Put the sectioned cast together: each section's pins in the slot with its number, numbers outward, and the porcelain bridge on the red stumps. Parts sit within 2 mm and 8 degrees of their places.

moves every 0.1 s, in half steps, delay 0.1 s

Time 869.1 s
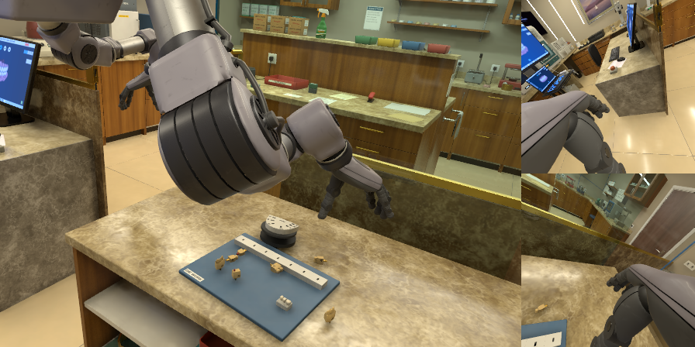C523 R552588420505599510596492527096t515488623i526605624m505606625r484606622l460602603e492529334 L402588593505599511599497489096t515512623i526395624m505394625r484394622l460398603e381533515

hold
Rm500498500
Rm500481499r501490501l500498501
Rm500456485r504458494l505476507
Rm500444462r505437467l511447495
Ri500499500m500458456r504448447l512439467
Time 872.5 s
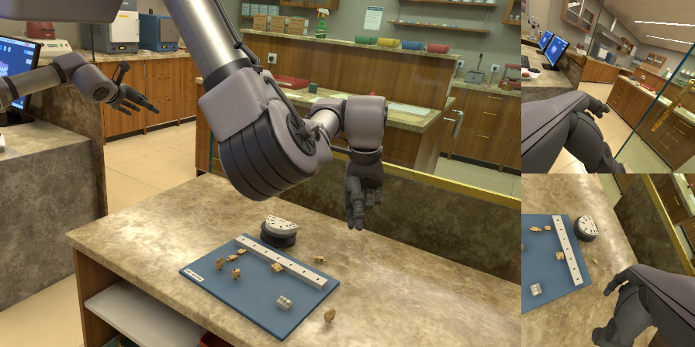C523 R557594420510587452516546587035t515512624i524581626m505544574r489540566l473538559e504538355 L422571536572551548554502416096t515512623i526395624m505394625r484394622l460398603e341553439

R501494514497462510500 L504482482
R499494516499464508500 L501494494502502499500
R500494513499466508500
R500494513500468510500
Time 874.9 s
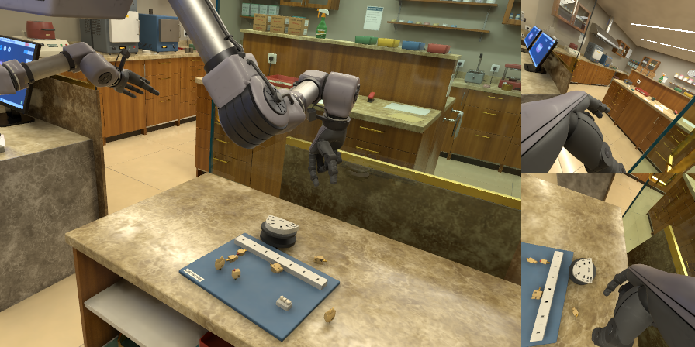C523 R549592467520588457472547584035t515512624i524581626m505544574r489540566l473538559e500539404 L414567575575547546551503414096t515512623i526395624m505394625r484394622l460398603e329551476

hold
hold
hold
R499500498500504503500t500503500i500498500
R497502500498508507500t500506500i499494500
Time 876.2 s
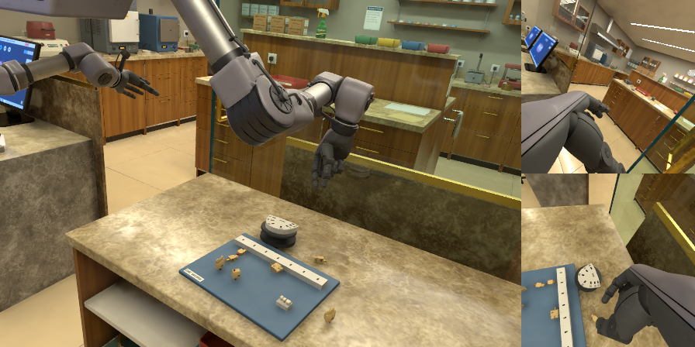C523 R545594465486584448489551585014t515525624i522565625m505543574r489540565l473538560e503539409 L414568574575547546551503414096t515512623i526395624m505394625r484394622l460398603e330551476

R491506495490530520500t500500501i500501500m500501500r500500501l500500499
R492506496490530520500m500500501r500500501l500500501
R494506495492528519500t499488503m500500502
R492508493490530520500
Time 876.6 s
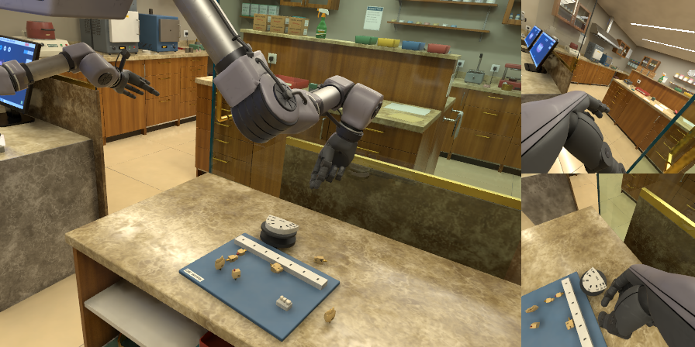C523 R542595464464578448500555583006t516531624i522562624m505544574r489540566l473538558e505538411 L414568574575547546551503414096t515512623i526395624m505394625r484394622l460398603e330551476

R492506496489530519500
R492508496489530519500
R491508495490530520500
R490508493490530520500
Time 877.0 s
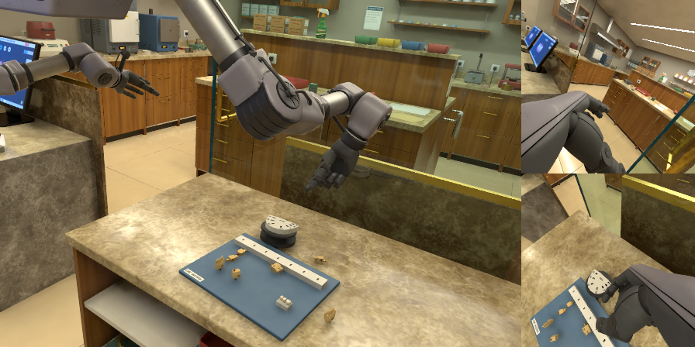C523 R540596463443567453509562578013t515527624i522566625m505543575r489540566l473538559e507538413 L414568574575547546551503414096t515512623i526395624m505394625r484394622l460398603e330551476

R490506493490530520500
R490508493489532521500
R492508493489532521500
R491510495490530520500
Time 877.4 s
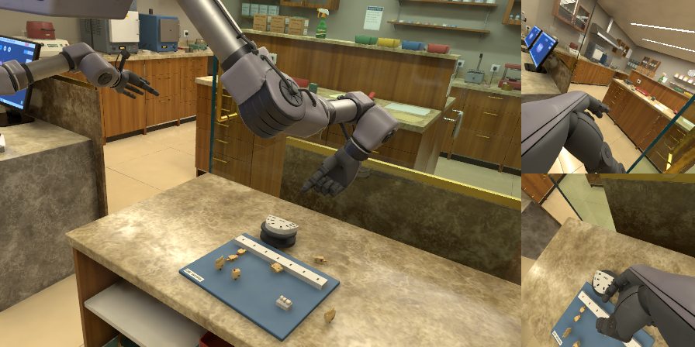C523 R537597462424554464515569571013t515527624i522566625m505543575r489540566l473538559e508537414 L414568574575547546551503414096t515512623i526395624m505394625r484394622l460398603e330551476

R490510493489530521500
R490510493489530521500
R491508495489530521500
R490508493489530521500
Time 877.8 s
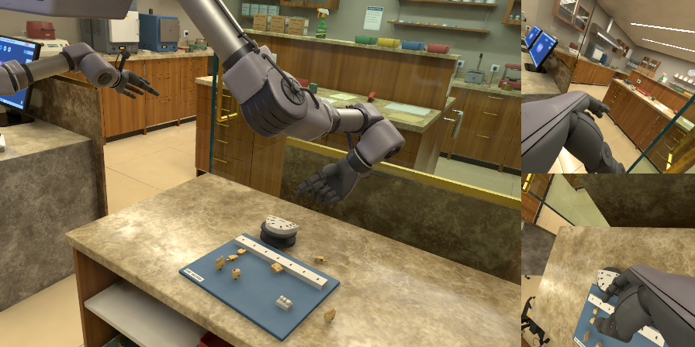C523 R534598461411539478518577561013t515527624i522566625m505543575r489540566l473538559e509536414 L414568574575547546551503414096t515512623i526395624m505394625r484394622l460398603e330551476

R490510493489530521500
R490510493487530520500
R490510493489530521500
R488510491489530521500
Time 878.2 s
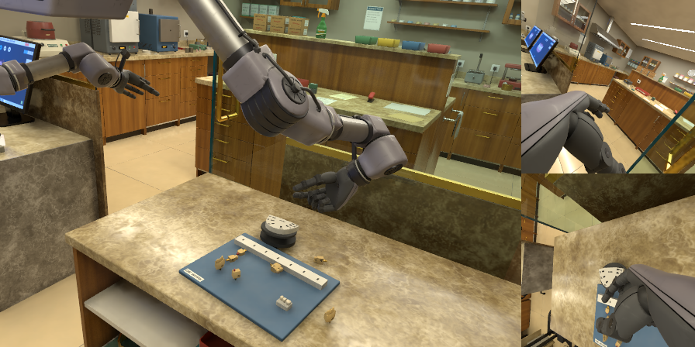C523 R532600460403523496518584551013t515527624i522566625m505543575r489540566l473538559e509536413 L414568574575547546551503414096t515512623i526395624m505394625r484394622l460398603e330551476

R490510493489530521500
R490510493489528521500
R490510493489530521500
R490510493489530521500
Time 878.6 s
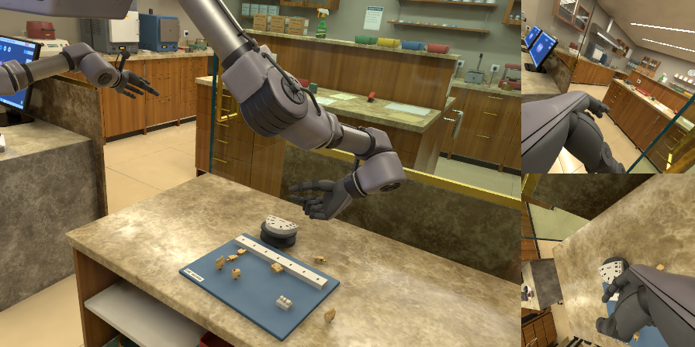C523 R530601460401508515514591540013t515527624i522566625m505543575r489540566l473538559e508536412 L414568574575547546551503414096t515512623i526395624m505394625r484394622l460398603e330551476

R488512491488530524500
R488512494490528523500
R488512494490528523500
R490510493487528523500
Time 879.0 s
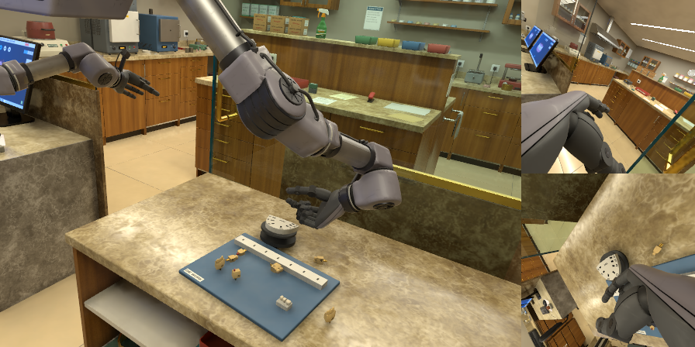C523 R527603459407494535506595531013t515527624i522566625m505543575r489540566l473538559e507536409 L415568574575547546551503414096t515512623i526395624m505394625r484394622l460398603e330551476

R490512493488528524500
R490512493488528524500
R490512493490528523500
R490512493490528523500
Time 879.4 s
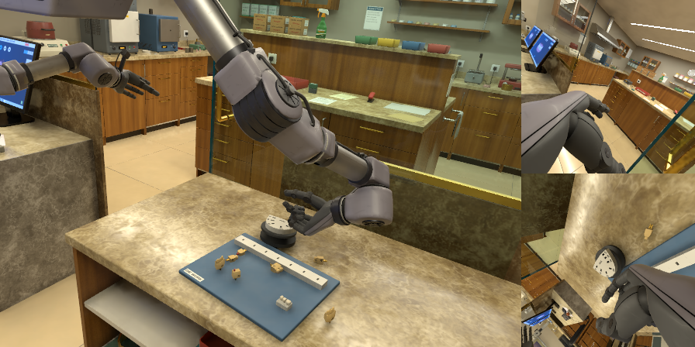C523 R526605459418483554495597523013t515527624i522566625m505543575r489540566l473538559e505537407 L414568574575547546551503414096t515512623i526395624m505394625r484394622l460398603e330551476

R490512493488528524500
R491512495488528524500
R491512495490528523500
R491514495491528525500
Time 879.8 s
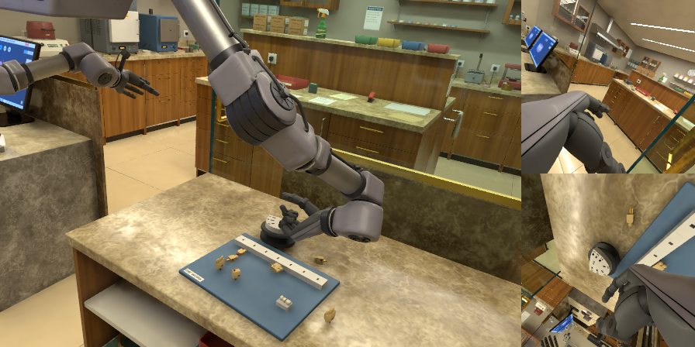C523 R524607458434475571482597518013t515527624i522566625m505543575r489540566l473538559e502537403 L414568574575547546551503414096t515512623i526395624m505394625r484394622l460398603e330551476

R488514494489528526500
R491514495489528526500
R491514495489528526500
R491514495489528526500
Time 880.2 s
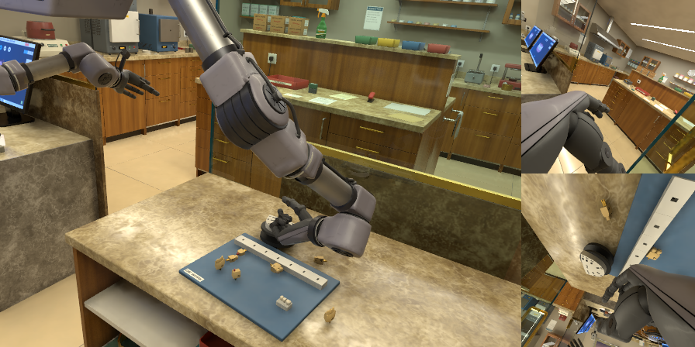C523 R523609458454470584468594516013t515527624i522566625m505543575r489540566l473538559e499538399 L414568574575547546551503414096t515512623i526395624m505394625r484394622l460398603e330551476

R489514496492526526500
R491514495492526526500
R491514495491526527500
R492514493489526526500
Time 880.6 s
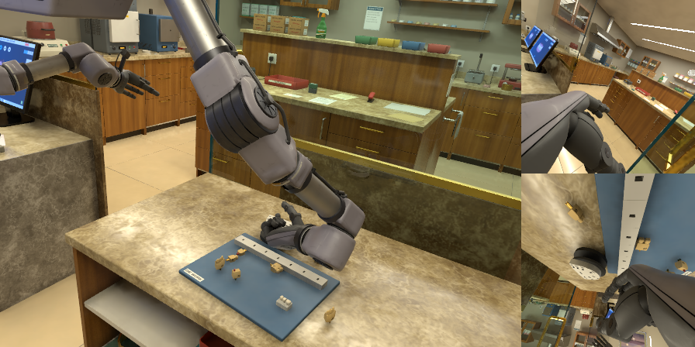C523 R522612457477469592455587518013t515527624i522566625m505543575r489540566l473538559e495538396 L414568574575547546551503414096t515512623i526395624m505394625r484394622l460398603e330551476

R494514495491526525500
R492514496492526526500
R492514496492526526500
R492514496492526526500
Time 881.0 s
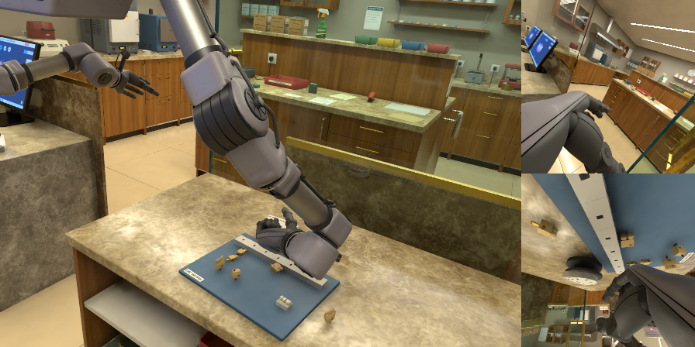C523 R521615456501473596443579523013t515527624i522566625m505543575r489540566l473538559e491538391 L414568574575547546551503414096t515512623i526395624m505394625r484394622l460398603e330551476

R493512498493526523500
R493512498494524525500
R495512496494524525500
R496512498494522522500
